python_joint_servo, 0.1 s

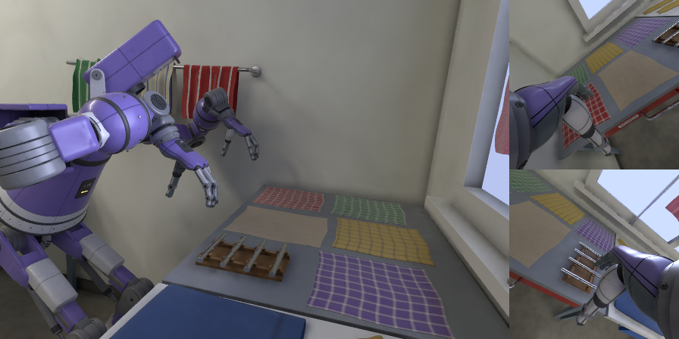R joints 130 46 -73 134 -113 99 -98, 465 -103 921, 0 0 -100, 100 0 0, 96, tips 15 -12 123, 21 106 124, 4 106 125, -13 107 122. L joints 49 78 23 134 81 -96 39, 416 328 953, 0 0 -100, -100 0 0, 96, tips 15 12 123, 21 -106 124, 4 -106 125, -13 -107 122. Torso joints 261. Base. Camera 831 -769 1157, -30 93 -21, 95 32 6
right.servo_j([2.262, 0.806, -1.283, 2.337, -1.967, 1.731, -1.702])
right.gripper.move(0.096)
right.move_thumb(0.015, -0.012, 0.123)
right.move_index(0.021, 0.106, 0.124)
right.move_middle(0.004, 0.106, 0.125)
right.move_ring(-0.013, 0.107, 0.122)
left.servo_j([0.850, 1.370, 0.399, 2.337, 1.411, -1.668, 0.677])
left.gripper.move(0.096)
left.move_thumb(0.015, 0.012, 0.123)
left.move_index(0.021, -0.106, 0.124)
left.move_middle(0.004, -0.106, 0.125)
left.move_ring(-0.013, -0.107, 0.122)
torso.move(0.261)
base.move(0.000, 0.000, 0.000)

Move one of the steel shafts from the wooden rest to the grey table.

right.servo_j([2.263, 0.804, -1.283, 2.337, -1.967, 1.732, -1.701])
left.servo_j([0.849, 1.367, 0.401, 2.337, 1.410, -1.670, 0.675])
base.move(0.001, 0.002, 0.004)
